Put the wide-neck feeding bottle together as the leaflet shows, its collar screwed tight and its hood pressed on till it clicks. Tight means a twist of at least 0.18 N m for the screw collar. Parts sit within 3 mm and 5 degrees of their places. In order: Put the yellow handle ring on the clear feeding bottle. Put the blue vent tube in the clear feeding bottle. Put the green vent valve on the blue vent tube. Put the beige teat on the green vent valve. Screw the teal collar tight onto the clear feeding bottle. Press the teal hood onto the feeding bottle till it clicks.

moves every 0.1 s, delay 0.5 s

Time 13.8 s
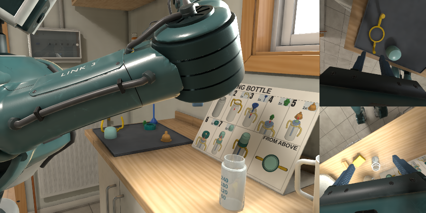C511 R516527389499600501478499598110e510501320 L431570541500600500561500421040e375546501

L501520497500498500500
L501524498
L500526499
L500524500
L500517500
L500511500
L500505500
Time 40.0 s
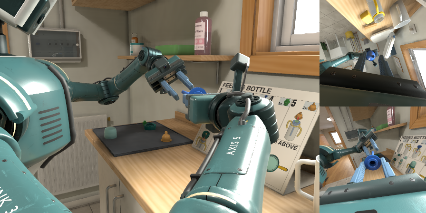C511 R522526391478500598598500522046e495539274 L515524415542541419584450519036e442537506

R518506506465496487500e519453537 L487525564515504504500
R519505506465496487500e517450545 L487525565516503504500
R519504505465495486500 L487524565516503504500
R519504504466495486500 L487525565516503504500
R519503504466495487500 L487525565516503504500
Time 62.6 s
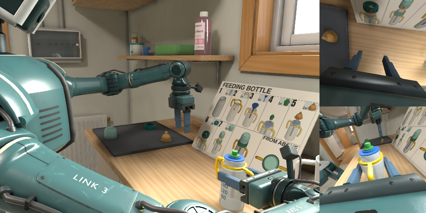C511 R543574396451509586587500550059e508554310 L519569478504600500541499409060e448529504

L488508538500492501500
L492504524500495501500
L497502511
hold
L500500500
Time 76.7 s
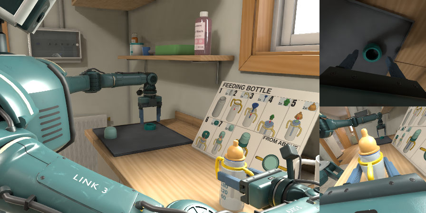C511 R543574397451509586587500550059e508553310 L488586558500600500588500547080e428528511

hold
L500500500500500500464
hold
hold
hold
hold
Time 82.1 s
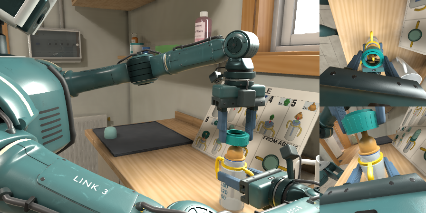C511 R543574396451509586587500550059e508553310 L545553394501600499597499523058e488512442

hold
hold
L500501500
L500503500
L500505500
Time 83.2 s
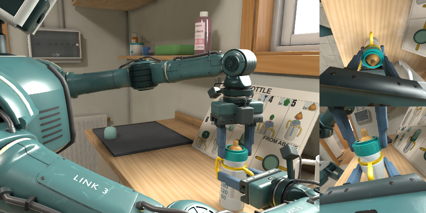C511 R543574396451509586587500550059e508553310 L545562394501600499597499523058e488516443

L500500500
hold
hold
hold
hold
hold
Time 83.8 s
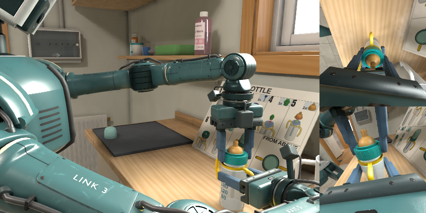C511 R543574396451509586587500549059e508553310 L545563394501600499597499523058e488517443

L501501500500523499500
L500501500501547499500
L500502500501558499500
L500502500501558499500e500500500
L500502500501558499500
L500502500501559499500
L500502500500558499500e500501502
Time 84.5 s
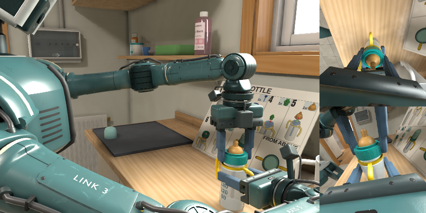C511 R543574397451510586587500550059e508553310 L545563394501600499600499502058e488517443

L500502500500559499500
L500502500500559499500
L500502500501558499500
L500502501501558499500e500499501
L500502501501559499500
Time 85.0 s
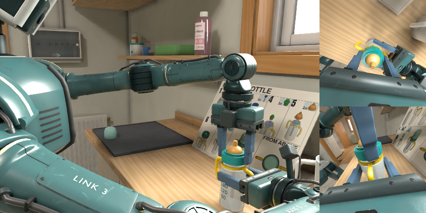C511 R543574397451510586587500550059e508553310 L545563394501600499552499415058e488518443

L500502501501559499500
L500502501501558499500
L501502502501558499500e499499502
L501502502501558498500
L501502502501558498500
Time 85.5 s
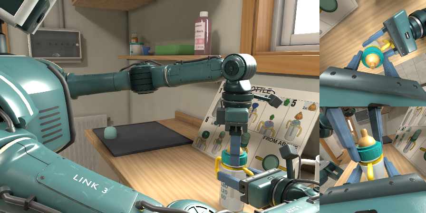C511 R543574397451510586587500550059e508553310 L545563394501600499452499412058e488518443

L501502501501558498500
L502502501501559498500e499500502
L502502501501559498500
L502502501500558498500
L502502501500558498500
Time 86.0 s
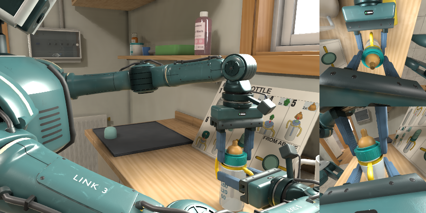C511 R543574397451510586587500550059e508553310 L545563394500600499400500497058e488518443

L502502501500558498500e500499503
L502502500500558498500
L502502500499559499500
L502502500500555499500
L501502500499535499500
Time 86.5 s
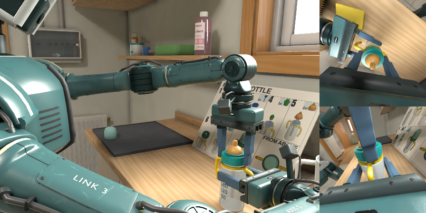C511 R543574397451510586587501549059e508553310 L545564394500600500448500586058e488519443

L501502500499514499500
hold
hold
L500500500500500500500
hold
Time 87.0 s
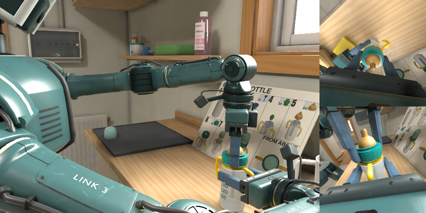C511 R543574397451509587587501549059e508553310 L545564394501600500544500590058e488519443

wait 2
L500500500500500500514
L501500500500500500512
hold
L500500500
L499500500500498500500
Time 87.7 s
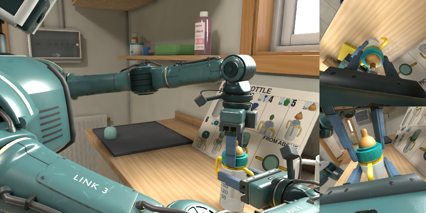C511 R543574397451509587587500549059e508553310 L545564394501600499549500587058e488519444

L500501500499481501500
L501501500499460501500
L500501500499447501500
L499500500500444501500e499499501
L499500500500444501500
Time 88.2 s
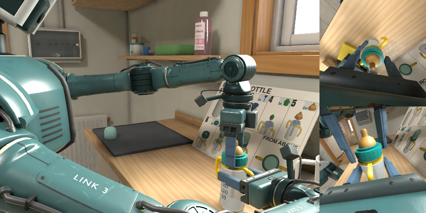C511 R543574396451509586587500550059e508553310 L545564394501600499548500588070e488519444

L500499500500444501500
L500500499499444501500
L500500500499444500500e500498502
L500500500500444500500
L500499500500444501500
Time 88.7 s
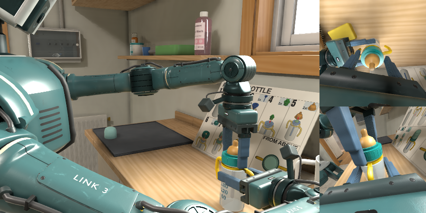C511 R543574396451509586587500550059e508553310 L545564394501600499464501593070e488519444

L500500499499443501500
L500500500499444501500e500499500
L500501501499444501500
L500500501499443501500
L500500500499443501500
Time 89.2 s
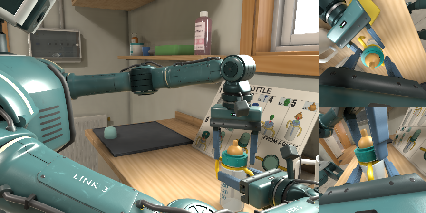C511 R543574396451509586587500550059e508553310 L545564394501600499402501520070e488520443

L500500500500444501500e499499500
L500500500500444501500
L500500500499444501500
L500500500499443501500
L500500500499444500500e500499502
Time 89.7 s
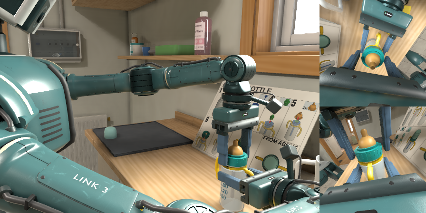C511 R543574397451509586587500550059e508553310 L545564394501600499439500421070e488520444

L500500499500444500500
L500500500499444501500
L500500500499444501500
L500500501499445501474e500498501
L500500500500462501500
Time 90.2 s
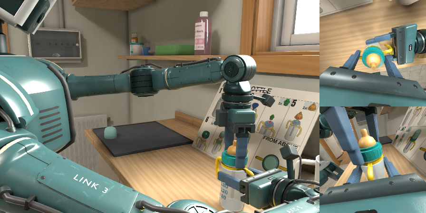C511 R543574396451509586587500550059e508553310 L545564394501600499534499406070e488520444

L500500500500483500500
hold
hold
hold
L500500500500522500500
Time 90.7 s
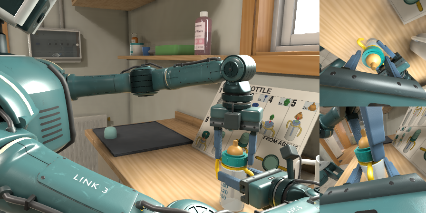C511 R543574397451509586587500550059e508553310 L545564394501600499593499463058e488520443

L500501500500543500500
L500501500500553499500
L500501500501553499500
L501501500501553499500e499497501
L501501500501554499500
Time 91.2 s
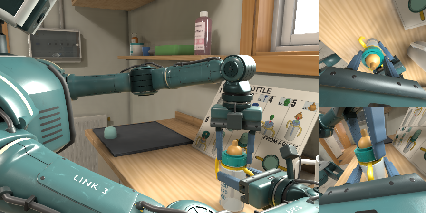C511 R543574397451509586587500550059e508553310 L545564394501600499584499446057e488520443

L500501501501554499500
L500500501501554499500
L500500501501553500500
L500500501501553499500e501498499
L500500501501553499500
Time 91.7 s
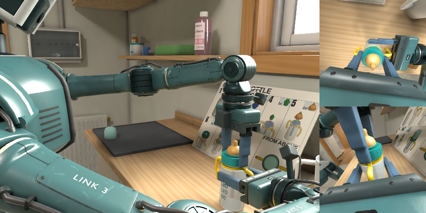C511 R543574397451509586587500550059e508553310 L545564394501600499514499401057e488520443

L500500501501554499500
L501500501501554499500
L501500501501554498500e501497500
L501500501501554498500
L501500501501553498500
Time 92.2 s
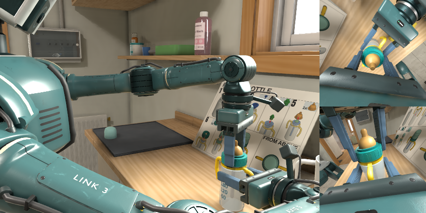C511 R543574397451510586587500550059e508553310 L545564394501600498427499432057e488520444

L501500501501549498500
L501500501501545498500
L501500500500539498500e500498502
L501500500500532499500
L501500500500526499500
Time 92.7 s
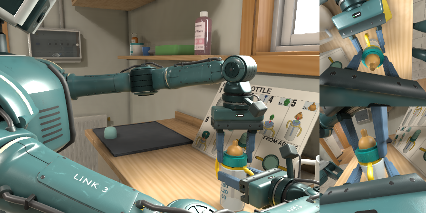C511 R543574397451510587587500549059e508553310 L545564394500600499404500529057e488520443

L501500500500521499500
L500500500499518499500
L501500500499515499500
L501500500499513499500
L501500500500510499500
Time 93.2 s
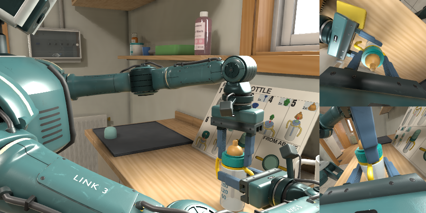C511 R543574397451510587587500549059e508553310 L545564394500600500438500579057e488520443

L500500500500509499500
L500500500500508500500
hold
hold
hold
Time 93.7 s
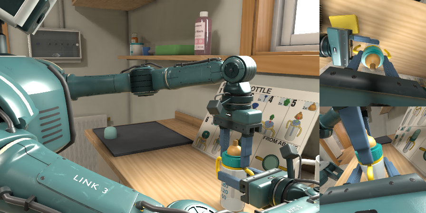C511 R543574397451510587587501549059e508553310 L545564394501600499457501590057e488520443

L500500500499501500515
hold
L500500500500501500500
hold
hold
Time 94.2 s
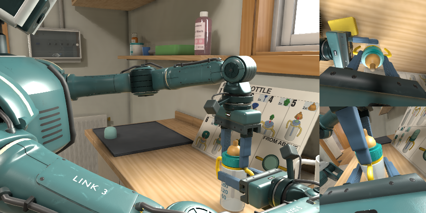C511 R543574397452509587587501549059e508553309 L545564394501600500463501593057e488520443

hold
L500493500
L500483500
L500469500e497481497
L498460502500500500504e496476498
L492463510500498500500e496480509
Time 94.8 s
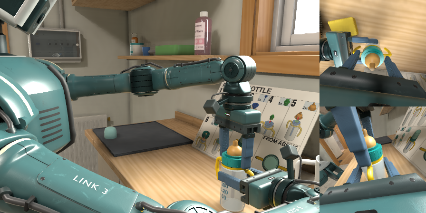C511 R543574396451509587587500549059e508553310 L545564394501600499464501593072e488520443

L485475520500496500500e495488525
L476490534500494500500
L469503544500492500500e485499560
L464511550500491501500e478503566
L462512550500491501500e474505561
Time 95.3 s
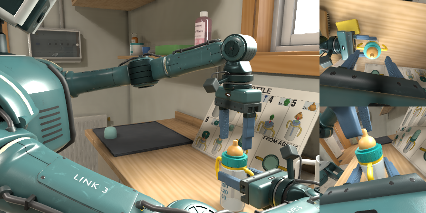C511 R543574396451509587587500550059e508553310 L544549395501600499463501593076e487512443

L462513550500491501500e470510557
L462513550500491501500e466511553
L462513550500491501500e462510549
L462513551500491501500
L462514551500490501500
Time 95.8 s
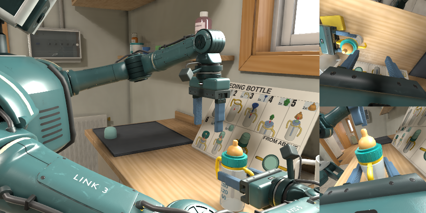C511 R543574396451509586587500550059e508553310 L528550417502600499451501587076e478512472

L463513550500490501500
L463513550500491501500
L462512550500491501500
L462513551501491501500e440506524
L463513550501491501500
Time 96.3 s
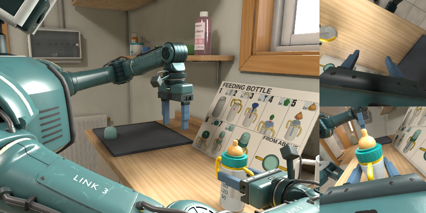C511 R543574396451509586587500550059e508553310 L508556443502600499437502578076e458517498

L463512550500491501500
L462512549500491501500
L462512549500491501500
L463512550501491501500
L463512550501491500500
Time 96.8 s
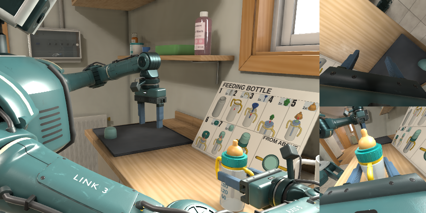C511 R543574396451509586587500550059e508553310 L488562469501600500425501566076e427522512

L463512550500491500500
L463512550500491501500
L463512550500491501500
L464511547501491500500
L467510543501492500500e473501488
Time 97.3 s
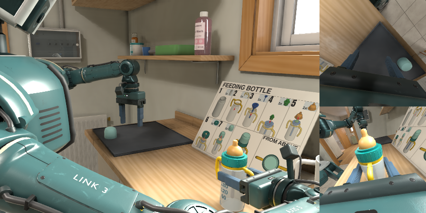C511 R543574396451509586587500550059e508553310 L467569497501600500414501552076e396525512

L476508533501494500500
L485505521500496500500
L493502510
hold
hold
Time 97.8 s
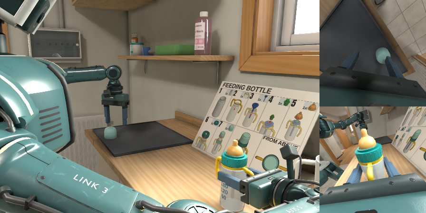C511 R543574396451509586587500550059e508553310 L449575519500600500408500539076e376524505

hold
hold
hold
L499505497
L499510495
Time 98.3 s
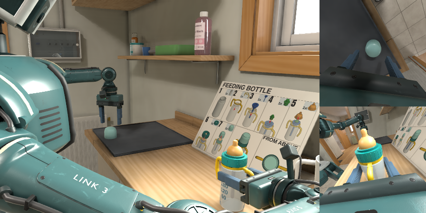C511 R543574396451509586587500550059e508553310 L445576525500600500407501536076e373524503

L499517495500499501500
L499522497
L500524499
L500522500
L500517500
L500511500
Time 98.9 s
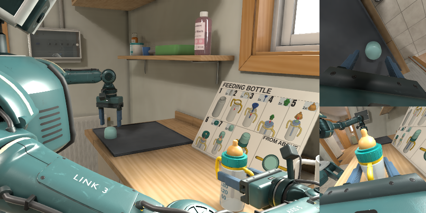C511 R543574396451509586587500550059e508553310 L445580523500600500407500536076e373524503

L501505501
hold
hold
hold
L500500500500500500467
